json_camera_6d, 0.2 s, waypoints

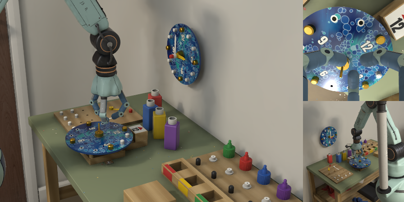R -132 57 1537, 0 92 40, 78 25 -57, 22, tips 0 -19 133, 16 10 133, -16 9 132. Base. Camera 779, 1 -91 -41
{"arm": {"position": [-0.132, 0.057, 1.537], "rotation": [0.621, -0.315, 0.718, 0.784, 0.251, -0.568], "gripper": 0.022, "thumb": [0.000, -0.019, 0.133], "index": [0.016, 0.010, 0.133], "middle": [-0.016, 0.009, 0.132]}, "base": [0.000, 0.000, 0.000]}

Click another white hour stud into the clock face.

{"arm": {"position": [-0.161, 0.037, 1.576], "rotation": [0.621, -0.316, 0.717, 0.784, 0.256, -0.566], "gripper": 0.022, "thumb": [0.000, -0.020, 0.132], "index": [0.016, 0.010, 0.133], "middle": [-0.017, 0.010, 0.132]}, "base": [0.000, 0.000, 0.000]}
